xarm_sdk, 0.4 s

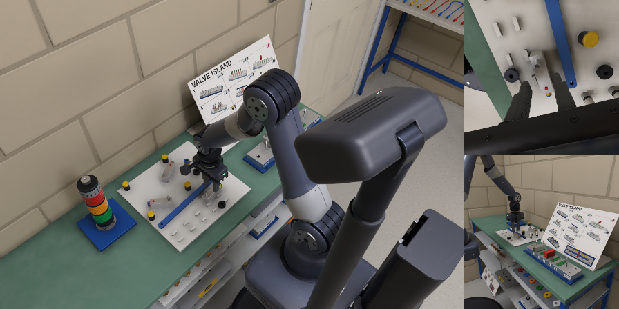R 442 26 874, 0 0 -100, 100 6 0, 32. Base. Camera -132 506 1904, 46 -46 -76, -71 -71 0
arm.set_servo_cartesian([441.8, 26.2, 873.9, 179.8, 0.2, 93.4])
arm.set_gripper_position(250)
base.move(0.0, 0.0, 0.0)

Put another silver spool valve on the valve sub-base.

arm.set_servo_cartesian([442.6, 26.7, 853.8, 179.8, 0.2, 93.3])
base.move(0.1, -0.1, 0.0)
